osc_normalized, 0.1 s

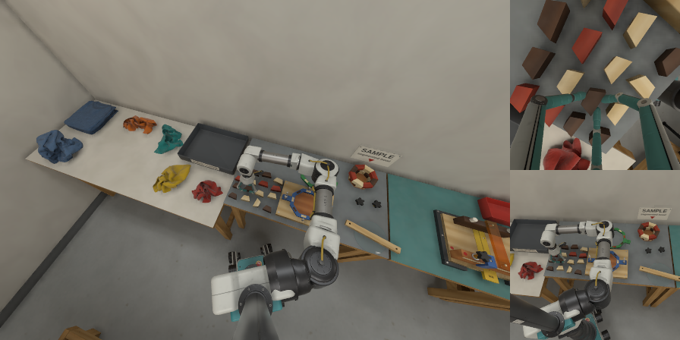R 495 -60 36, 0 0 -100, -91 42 0, 28, tips 0 -26 199, 13 12 197, -13 12 197. Base. Camera 55 -19 1045, 49 -9 -87, -19 -98 0

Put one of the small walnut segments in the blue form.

[-0.010, -0.017, 0.149, 0.003, 0.000, -0.014, 0.90, 0.000, 0.000, 0.000, 0.000, 0.000, 0.000, 0.000, 0.000, 0.000, 0.000, 0.000, 0.000]
